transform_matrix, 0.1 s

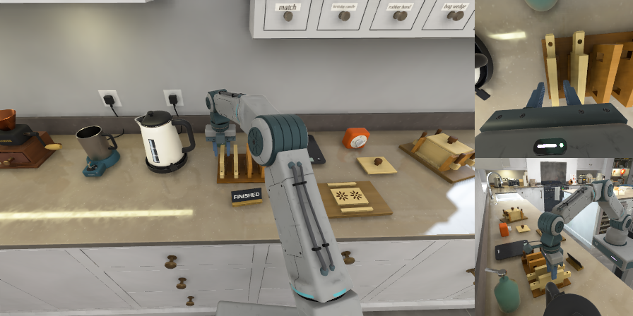R 652 266 89, -1 -1 -100, 10 -99 0, 38. Base. Camera 8 156 623, 75 6 -65, 7 -100 0
matrix: 0.995 0.102 -0.007 0.652 0.102 -0.995 -0.006 0.266 -0.007 0.005 -1.000 0.089; gripper: 0.038
base: 0.000 0.000 0.000

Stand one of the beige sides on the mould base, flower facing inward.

matrix: 0.995 0.103 -0.007 0.652 0.103 -0.995 -0.006 0.266 -0.007 0.005 -1.000 0.067
